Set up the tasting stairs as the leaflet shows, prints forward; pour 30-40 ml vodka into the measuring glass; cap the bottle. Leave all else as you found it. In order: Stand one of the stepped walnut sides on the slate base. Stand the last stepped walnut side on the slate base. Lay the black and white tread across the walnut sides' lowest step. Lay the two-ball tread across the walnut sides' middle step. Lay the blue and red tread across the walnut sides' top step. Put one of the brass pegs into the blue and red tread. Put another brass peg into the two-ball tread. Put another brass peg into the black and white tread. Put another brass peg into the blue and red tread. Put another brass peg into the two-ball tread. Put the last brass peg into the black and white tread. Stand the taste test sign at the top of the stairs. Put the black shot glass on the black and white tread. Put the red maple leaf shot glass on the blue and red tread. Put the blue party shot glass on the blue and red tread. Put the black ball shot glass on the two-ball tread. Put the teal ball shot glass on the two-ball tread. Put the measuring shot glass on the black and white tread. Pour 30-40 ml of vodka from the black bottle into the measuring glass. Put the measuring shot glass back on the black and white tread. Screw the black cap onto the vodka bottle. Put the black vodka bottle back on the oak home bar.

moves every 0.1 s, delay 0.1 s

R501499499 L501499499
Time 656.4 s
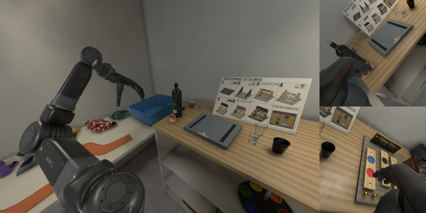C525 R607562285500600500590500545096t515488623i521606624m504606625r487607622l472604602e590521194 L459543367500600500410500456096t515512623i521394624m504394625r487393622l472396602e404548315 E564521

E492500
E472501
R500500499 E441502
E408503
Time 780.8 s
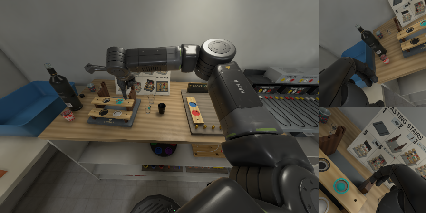C543 R459581363498600504480496598072t515503625i524590626m506590625r490540566l479539559e542530334 L388550275498600508524508403036t516479624i523428625m506428626r490460566l478461560e370552191 E471540

R548482487500485500500e560498493
R548482487501486500500
R549484487501486500500
R549484487501486500500
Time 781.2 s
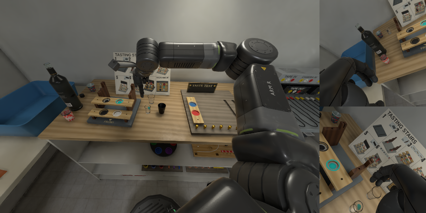C543 R476574359497600505463494593072t515503625i524590626m506590625r490540566l479539559e567529331 L387550275498600508524508403036t516479624i523428625m506428626r490460566l478461560e369552191 E471540

R549487487500486501500
R550490487500487500500
R550493487501488500500
R550496487501488500500
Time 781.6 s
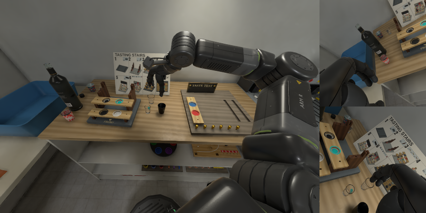C543 R499569353495600506443492582072t515503625i524590626m506590625r490540566l479539559e590535323 L387550275498600508524509403036t516479624i523428625m506428626r490460566l478461560e369552191 E471540

R550498487501488500500
R546499488500489500500
R529499492500493500500
R511499497
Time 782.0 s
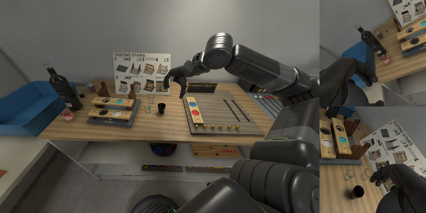C543 R518568348493600507431491572072t515503625i524590626m506590625r490540566l479539559e609546310 L387550275498600508524509403036t516479624i523428625m506428626r490460566l478461560e369552192 E471540

hold
hold
hold
hold
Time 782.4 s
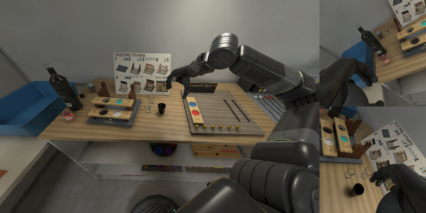C543 R519568348494600507430491571072t515503625i524590626m506590625r490540566l479539559e611548307 L387550275498600508524509403036t516479624i523428625m506428626r490460566l478461560e369552192 E471540

R500500500
R499501500
hold
hold
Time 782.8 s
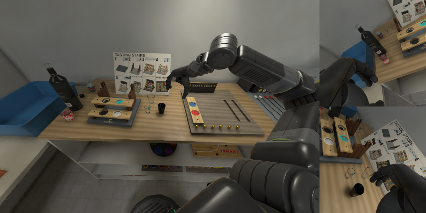C543 R519568348494600506430491571072t515503625i524590626m506590625r490540566l479539559e611547308 L387550275498600508524509403036t516479624i523428625m506428626r490460566l478461560e369552192 E471540

hold
hold
B500497494
B499493484
B498488471
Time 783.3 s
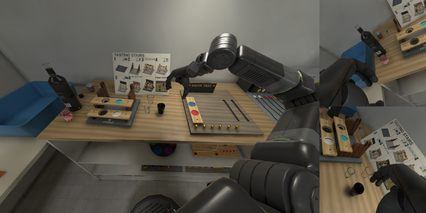C543 R519568348494600507430491571072t515503625i524590626m506590625r490540566l479539559e611547309 L388550275498600509524509403036t516479624i523428625m506428626r490460566l478461560e369552191 E471540

B497483460
B496478450
B496474441
B495471433
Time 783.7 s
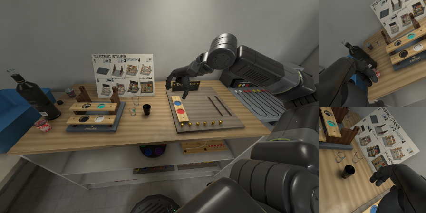C543 R519568348494600506430491571072t515503625i524590626m506590625r490540566l479539559e612548308 L388550275498600508524509403036t516479624i523428625m506428626r490460566l478461560e370552192 E471540

B494469428
B493467423
B493466420
B493466419
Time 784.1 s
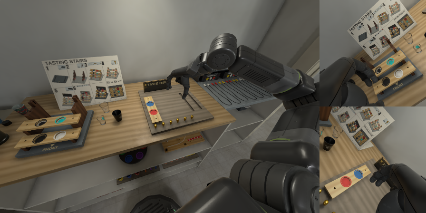C543 R519569348494600506430491571072t515503625i524590626m506590625r490540566l479539559e607547310 L388550275498600508524508403036t516479624i523428625m506428626r490460566l478461560e369552187 E471540

R501499500 B494467422
B494468424
B494470429
B495473436
